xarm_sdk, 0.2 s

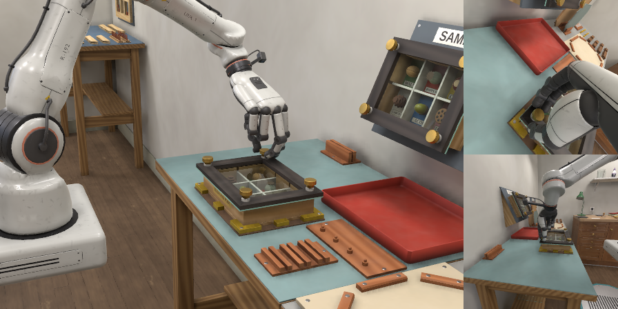R 623 83 91, -2 0 -100, 31 -95 -1, 31, tips 21 41 176, 33 93 178, 9 93 177, -14 57 92, -31 57 81. Base. Camera 14 -1145 555, 37 87 -33, 92 -39 1
arm.set_servo_cartesian([622.6, 83.2, 90.9, -179.6, 1.1, 18.3])
arm.set_gripper_position(193)
arm.move_thumb(21.3, 40.7, 176.4)
arm.move_index(33.4, 92.9, 178.3)
arm.move_middle(8.8, 92.8, 177.4)
arm.move_ring(-14.3, 57.4, 91.9)
arm.move_little(-30.6, 56.7, 81.5)
base.move(0.0, 0.0, 0.0)

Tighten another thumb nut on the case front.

arm.set_servo_cartesian([620.5, 82.1, 92.1, -179.8, 0.6, 42.2])
arm.set_gripper_position(197)
arm.move_thumb(21.4, 40.3, 176.9)
arm.move_index(33.3, 92.8, 178.3)
arm.move_middle(8.8, 92.9, 177.3)
arm.move_ring(-14.2, 57.7, 93.5)
arm.move_little(-30.4, 56.8, 82.6)
